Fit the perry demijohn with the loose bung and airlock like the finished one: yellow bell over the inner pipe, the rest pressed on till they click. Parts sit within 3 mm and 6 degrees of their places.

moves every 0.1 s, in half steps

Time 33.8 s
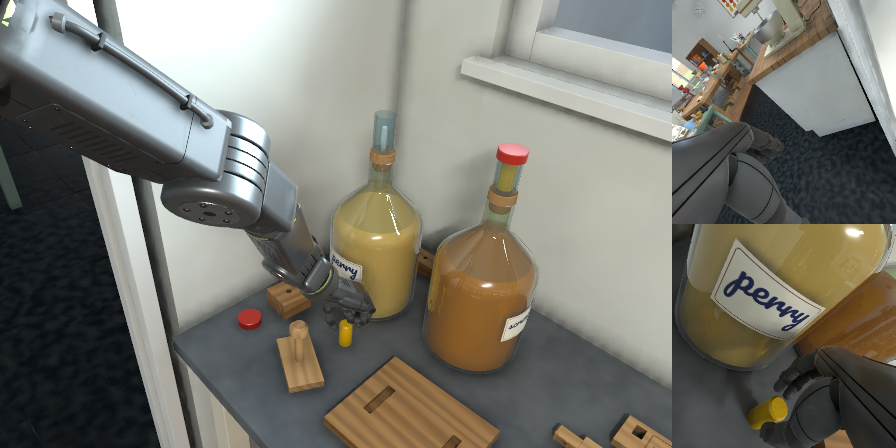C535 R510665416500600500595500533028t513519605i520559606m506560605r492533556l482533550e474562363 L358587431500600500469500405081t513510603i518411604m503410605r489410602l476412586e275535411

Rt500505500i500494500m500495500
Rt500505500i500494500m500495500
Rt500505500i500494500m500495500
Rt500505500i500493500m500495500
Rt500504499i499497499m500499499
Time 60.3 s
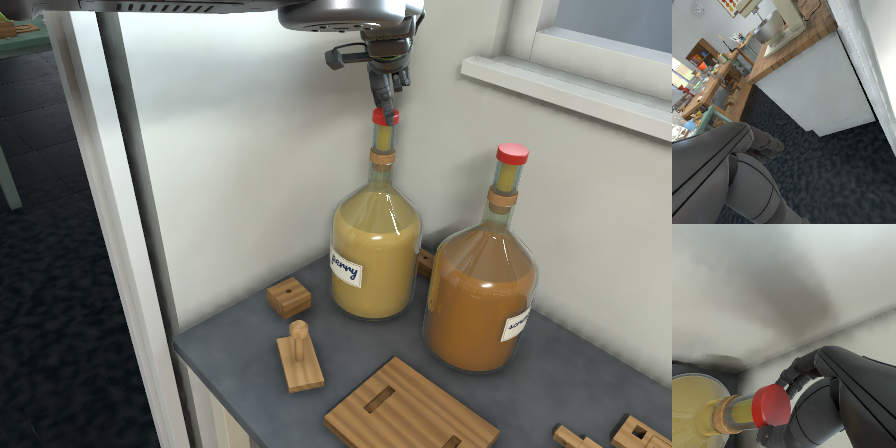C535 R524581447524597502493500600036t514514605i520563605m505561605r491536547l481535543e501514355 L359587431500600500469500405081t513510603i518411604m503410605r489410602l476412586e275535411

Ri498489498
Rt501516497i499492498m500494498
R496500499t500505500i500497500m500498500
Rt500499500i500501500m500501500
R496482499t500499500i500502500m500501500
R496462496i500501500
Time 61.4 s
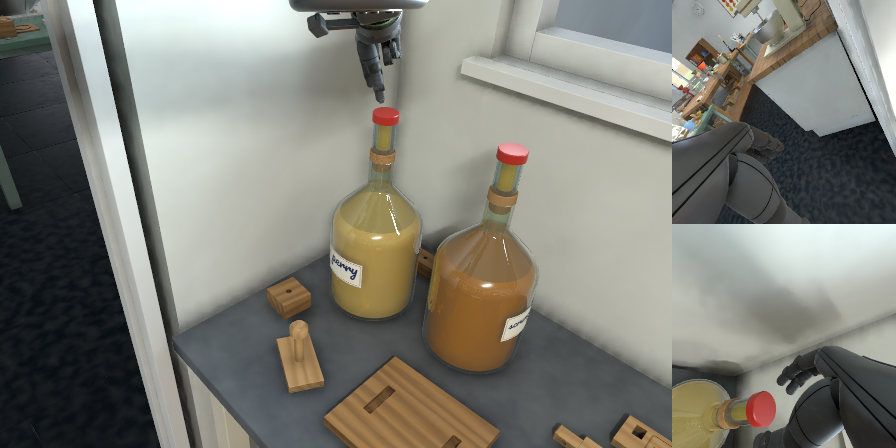C535 R517568440525597502493499600054t513505605i520573606m505572605r492534550l481535544e504509343 L358587431500600500469500405081t513510603i518411604m503410605r489410602l476412586e275535411

R434450418t499484498i500514499m501518500r500500502l501499503
R444460433i500509499r500500502l500500502
R458472451i500505499l500500501
R475486471r500500502
Rr500500502l500500501
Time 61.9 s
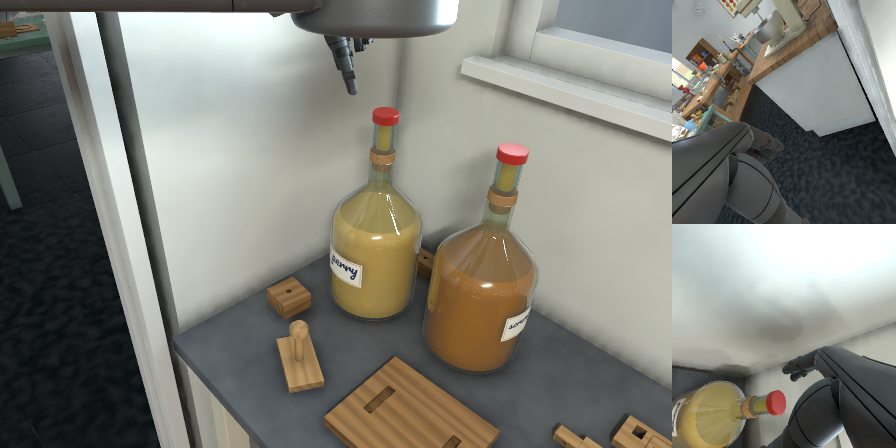C535 R506559427525597503493499600081t512490603i520588605m506589605r491534553l482534548e506508329 L358587431500600500469500405081t513510603i518411604m503410605r489410602l476412586e275535411

hold
hold
R499500499r500500501
hold
hold
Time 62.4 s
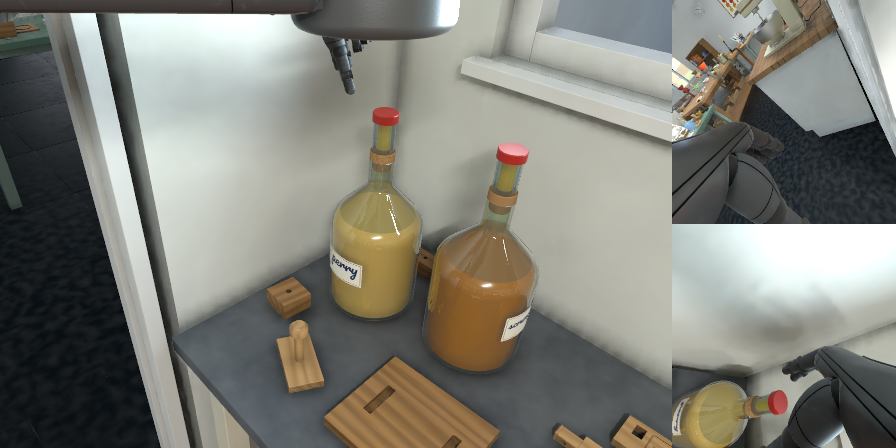C535 R506559426524597502493500600081t512490603i520588605m506589605r491534555l481534549e506508329 L358587431500600500469500405081t513510603i518411604m503410605r489410602l476412586e275535411

hold
hold
hold
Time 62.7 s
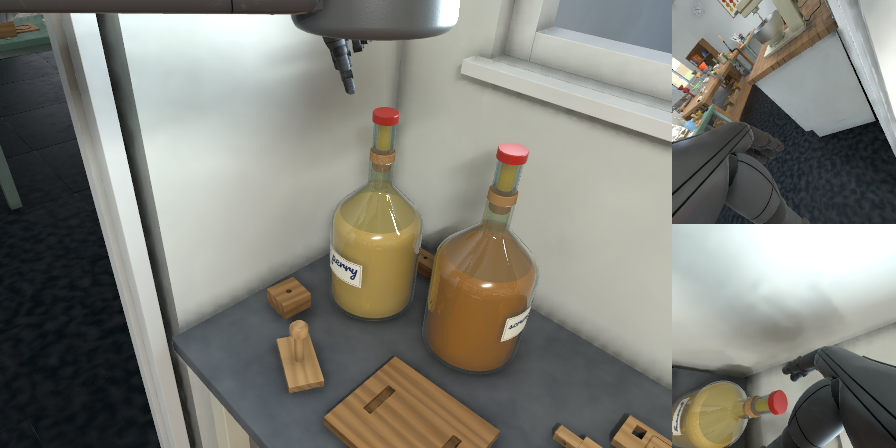C535 R506559426524597502493500600081t512490603i520588605m506589605r491534555l481534549e506508329 L358587431500600500469500405081t513510603i518411604m503410605r489410602l476412586e275535411

hold
hold
hold
hold
hold
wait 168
done
